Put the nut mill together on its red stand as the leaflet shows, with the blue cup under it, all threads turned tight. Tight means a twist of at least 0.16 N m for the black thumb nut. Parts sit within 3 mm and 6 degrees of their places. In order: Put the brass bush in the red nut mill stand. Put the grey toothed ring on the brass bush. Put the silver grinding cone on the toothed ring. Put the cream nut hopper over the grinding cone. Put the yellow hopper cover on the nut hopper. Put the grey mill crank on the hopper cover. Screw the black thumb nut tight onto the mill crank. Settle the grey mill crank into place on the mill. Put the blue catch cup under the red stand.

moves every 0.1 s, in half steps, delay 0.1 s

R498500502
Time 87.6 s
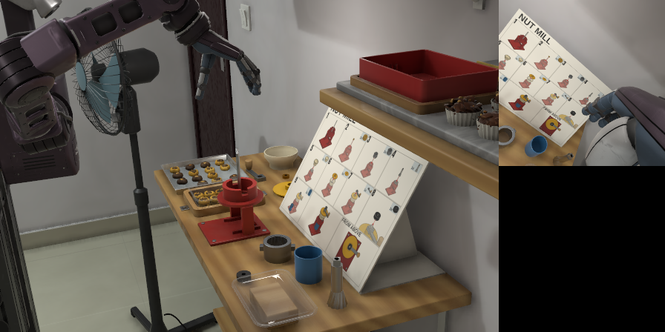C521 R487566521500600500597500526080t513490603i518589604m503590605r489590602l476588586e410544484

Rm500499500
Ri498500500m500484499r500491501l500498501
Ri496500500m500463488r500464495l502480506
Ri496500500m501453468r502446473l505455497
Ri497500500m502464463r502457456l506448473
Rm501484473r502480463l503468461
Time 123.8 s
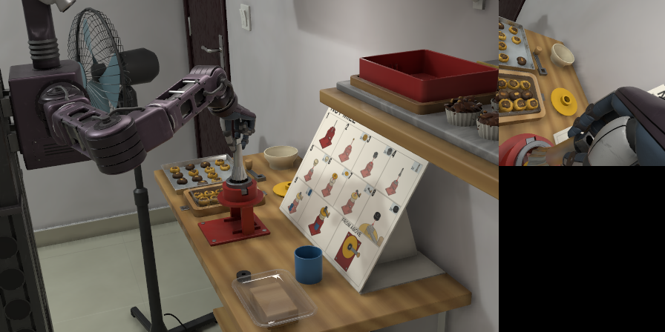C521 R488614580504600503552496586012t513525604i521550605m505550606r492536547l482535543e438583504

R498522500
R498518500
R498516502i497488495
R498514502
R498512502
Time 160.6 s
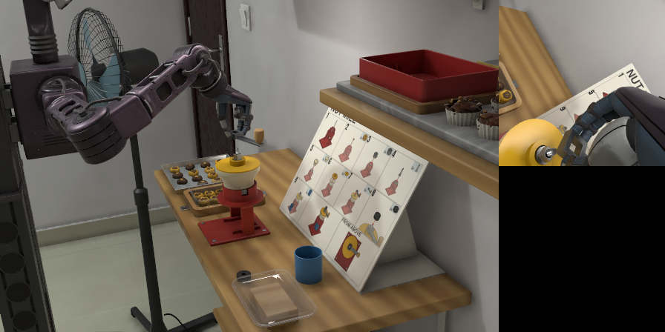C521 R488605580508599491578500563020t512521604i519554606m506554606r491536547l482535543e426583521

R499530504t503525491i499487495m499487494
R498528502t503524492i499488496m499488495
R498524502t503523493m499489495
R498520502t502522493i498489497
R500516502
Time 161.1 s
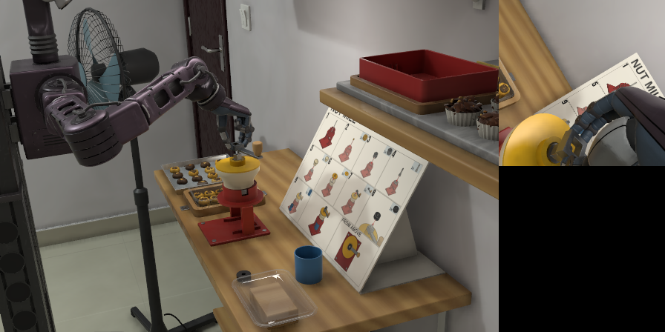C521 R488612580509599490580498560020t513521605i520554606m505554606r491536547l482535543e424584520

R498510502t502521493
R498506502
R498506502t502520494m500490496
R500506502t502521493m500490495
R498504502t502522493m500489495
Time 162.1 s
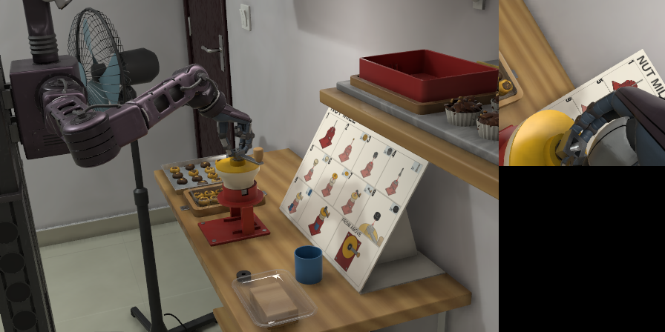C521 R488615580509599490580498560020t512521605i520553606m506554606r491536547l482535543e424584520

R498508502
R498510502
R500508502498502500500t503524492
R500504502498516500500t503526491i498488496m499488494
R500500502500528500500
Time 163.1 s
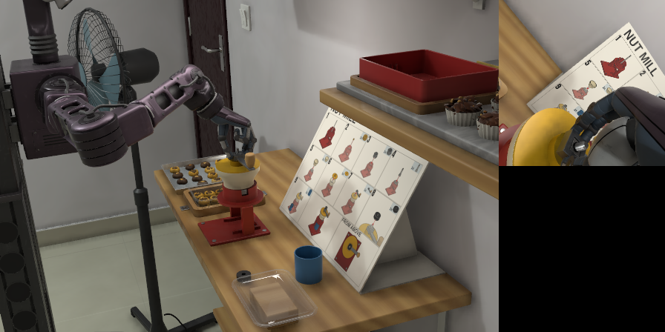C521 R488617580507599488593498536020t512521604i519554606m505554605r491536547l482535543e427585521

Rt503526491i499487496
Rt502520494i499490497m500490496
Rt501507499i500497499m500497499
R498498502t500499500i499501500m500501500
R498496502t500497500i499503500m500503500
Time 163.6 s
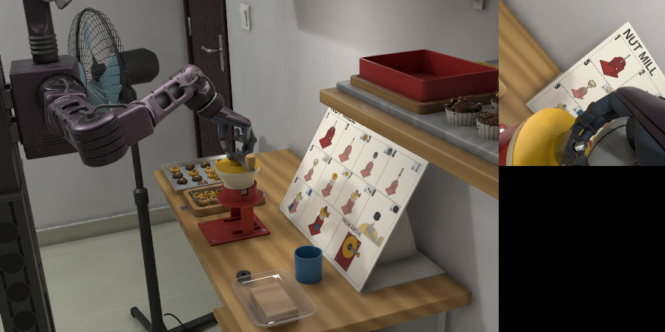C521 R488617580507599488593498536022t512520605i520554606m505555606r491536547l482535543e427585521

R498492502t500496500i499505500m500505500
R498486502t501485499i500518499m500517499r500499503l500500502
R498476500t501484499i500520499m500519499l500499503
R498462502t500488499i501515499m500514499r500498506l500498505
R498456502t500495500l500499503
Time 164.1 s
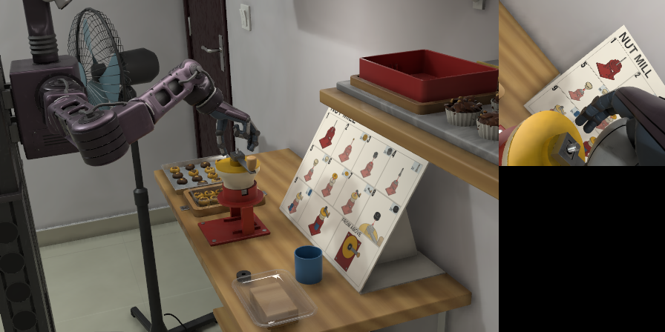C521 R488612580507599488593498536058t513504604i519575605m505574605r492535550l482534546e428584522

R498468502i500501500r500500503l500500503
Rr500500502
Rr500500502
Rl501500501
hold
Rr500500501
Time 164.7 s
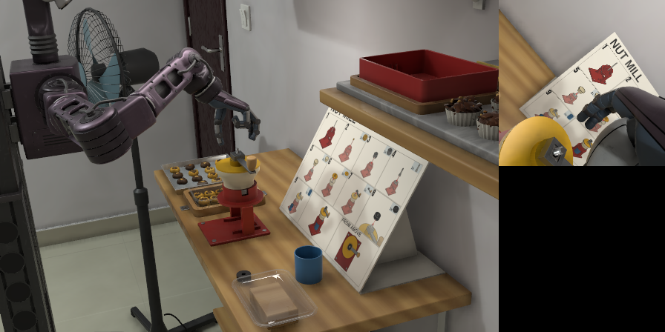C521 R488608580507599488593498536060t513502604i519576605m505576605r492534555l482533549e429584522

R498496502e496492499
R498484502l500499501e498480498
R498468502e498466500
R498452502e500454500
R500442502e500448500
R500440502e500448500
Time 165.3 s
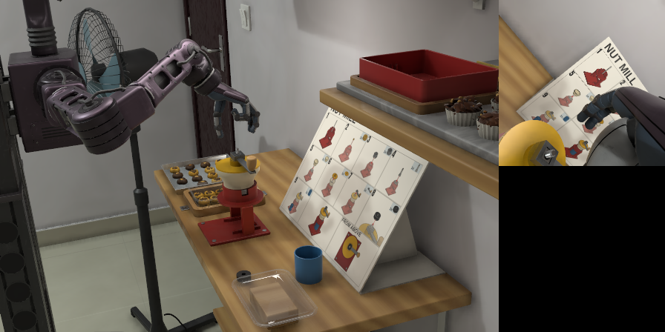C521 R488600580507599487593498536060t513502604i519576605m505576605r492534556l482532550e429574522

R498444502e500450500
R498450502e498452498
R498454502e498452498
R498460502e496454499
R498472500e495462497
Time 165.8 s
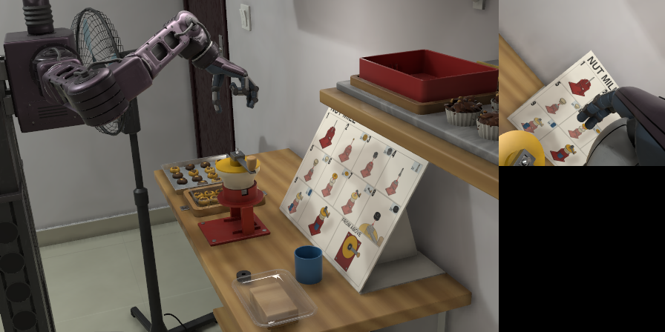C521 R488588580507599488593498536060t513502604i519576605m505576605r492534556l482532550e429564522

hold
hold
R500500502
hold
hold
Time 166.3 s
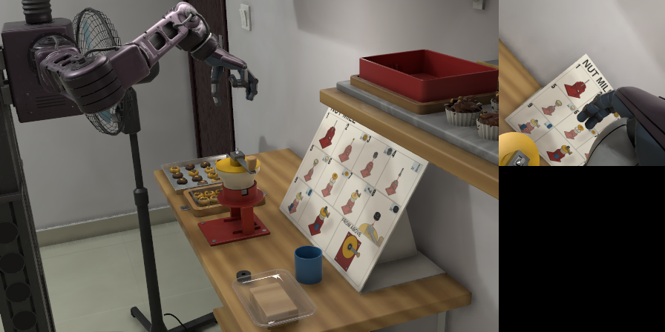C521 R488585580507599488593498536060t513502604i519576605m505576605r492534556l482532550e428559522

B499499500
B494493500
B485483500
B475472500
B468463499
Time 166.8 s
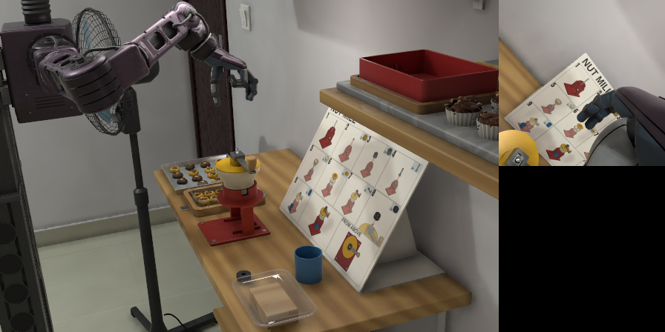C521 R486585576506599487593499536060t513502604i519576605m505576605r492534556l482532550e425560514

B462456499
B459453499
B458453500
B460455500
R497498507 B464459500
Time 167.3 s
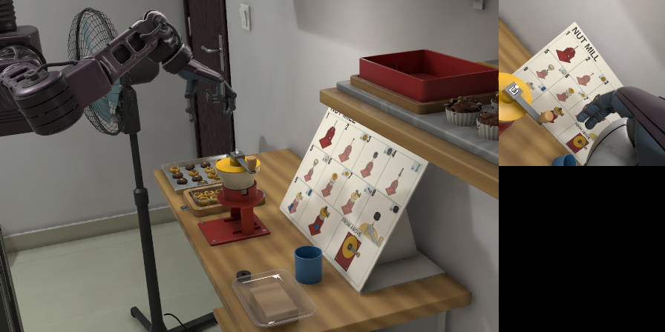C521 R474585546507599488593498536060t513502604i519576605m505576605r492534556l482532550e413559485

B471467499
B479476499
B489487500
hold
hold
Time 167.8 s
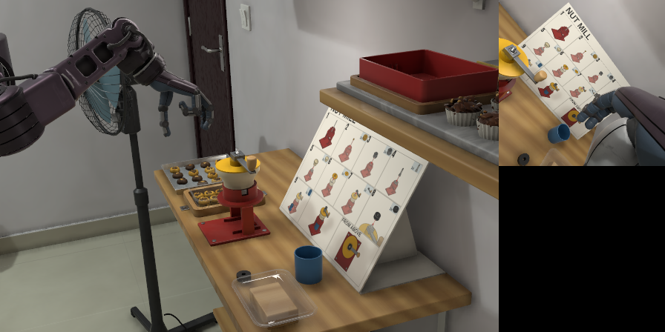C521 R466584529507599488593498536060t513502604i519576605m505576605r492534556l482532550e408559472

hold
hold
hold
hold
hold
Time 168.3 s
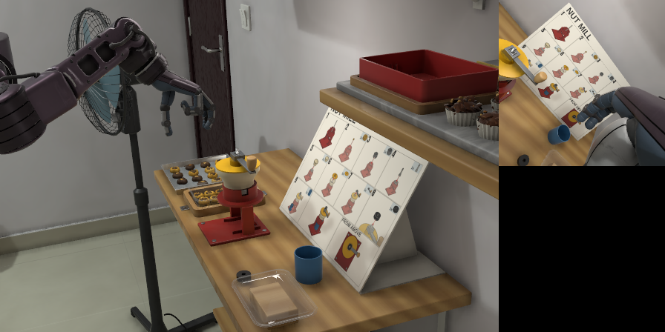C521 R467584530507599488593498536060t513502604i519576605m505576605r492534556l482532550e408559472

hold
hold
hold
R509532496502486502500
R521568493503472503500
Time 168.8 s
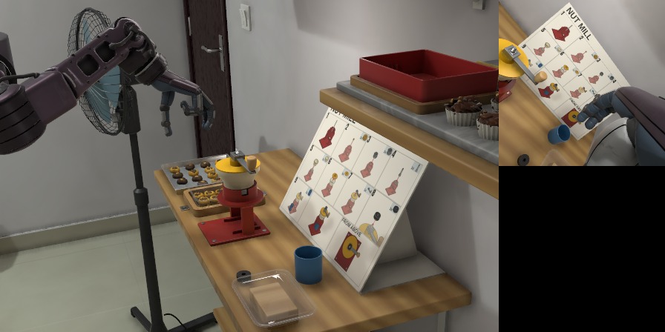C521 R467585530507599488593498537060t513502604i519576605m505576605r492534556l482532550e407560471

R530598487503458503500
R536614486505450503500
R540624485507448505500
R542626485505448505500
R542628485505446505500
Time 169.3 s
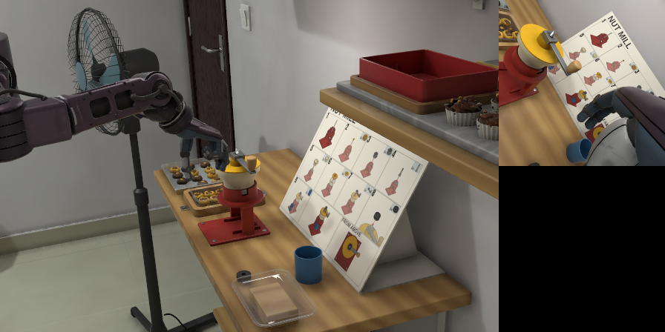C521 R475609527506600494574500567060t513502604i519576605m505576605r492534556l482532550e405563471

R542626485503446505500
R541626483503446503500
R542622485501448504500
R536606488501454504500e567564576
R527586492501462504500e560558579
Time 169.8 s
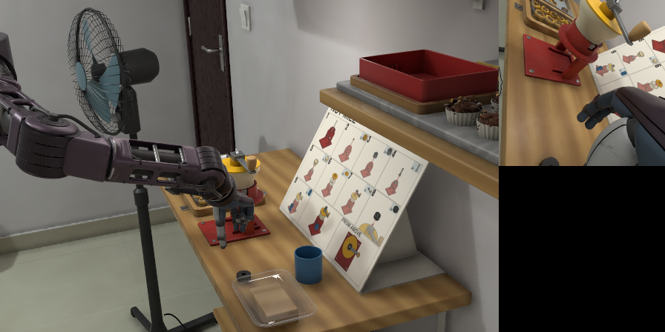C521 R486642523502600499536500593060t513502604i519576605m505576605r492534556l482532550e420576482

R515548495500478500500
hold
hold
hold
R500498500500500500500
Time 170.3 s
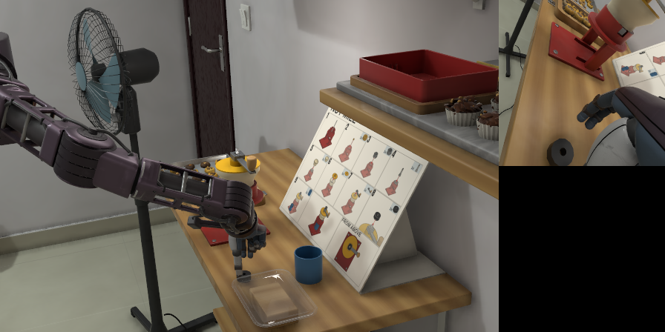C521 R489654521500600500519500598060t513502604i519576605m505576605r492534556l482532550e427583492

hold
R498508502t500513500i500487500m500488500
R498524502
R498534502t500512500i500487500m500488500
R498534500t500510500i500489500m500488500
